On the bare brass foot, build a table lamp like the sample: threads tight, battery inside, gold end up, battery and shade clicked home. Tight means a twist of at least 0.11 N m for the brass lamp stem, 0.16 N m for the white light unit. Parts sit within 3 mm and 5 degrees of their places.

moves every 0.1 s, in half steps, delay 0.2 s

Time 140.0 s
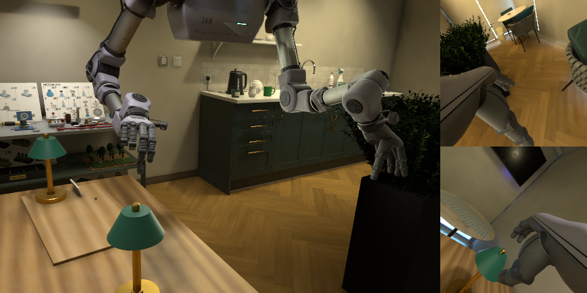C516 R459567436508579439532440427070t515504624i524589626m505589626r489540566l473538559e400523545 L616574460505598482414494450096t515512623i526395624m505394625r484394622l460398603e566536535

hold
hold
hold
hold
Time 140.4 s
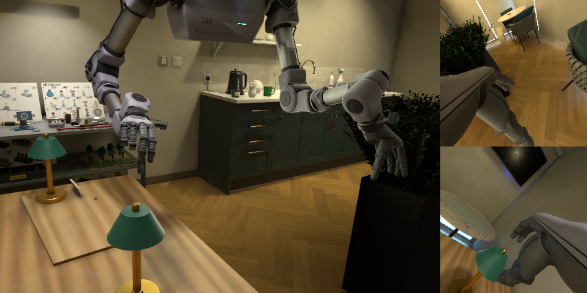C516 R459567436508579439533440427070t515504624i524589626m505589626r489540566l473538559e400523545 L616574460505598481414494450096t515512623i526395624m505394625r484394622l460398603e566536535

hold
hold
hold
hold
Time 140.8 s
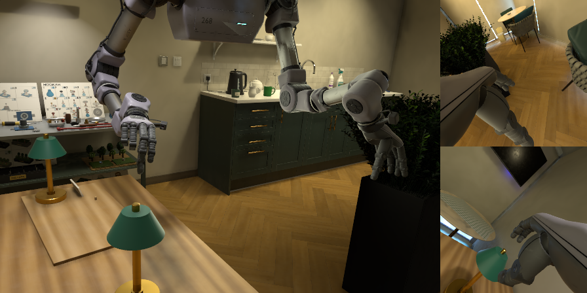C516 R459567436508579439533440427070t515504624i524589626m505589626r489540566l473538559e400523545 L616574460505598481414494450096t515512623i526395624m505394625r484394622l460398603e566536535

hold
